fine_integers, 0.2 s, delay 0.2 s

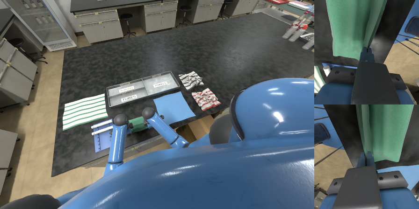R 375 -78 828, 0 0 -100, 100 -1 0, 8. L 390 88 828, 0 0 -100, -100 1 0, 2. Base. Head -21 59. Camera 94 -25 1625, 48 -19 -86, -36 -93 0
37526,-7801,82817,22274,22100,43,752,39034,8753,82771,-22063,22330,-1,197,0,0,0,-3718,10298

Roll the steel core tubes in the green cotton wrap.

38142,-7781,84082,22257,22104,41,637,39622,8733,84125,-22058,22317,11,0,12,-14,-3,-3718,10297
